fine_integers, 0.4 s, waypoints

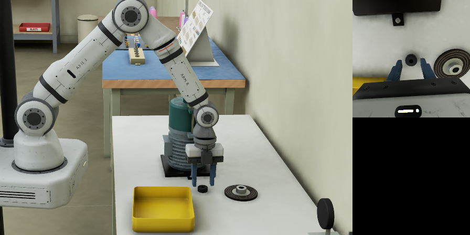R 556 67 752, 0 0 -100, 98 22 0, 45. Base. Camera 558 -1609 1531, -5 95 -32, 100 6 3
55567,6669,75197,19620,24532,58,4499,0,0,0

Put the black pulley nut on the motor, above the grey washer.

55598,6679,73568,19781,24402,59,1999,-8,0,0
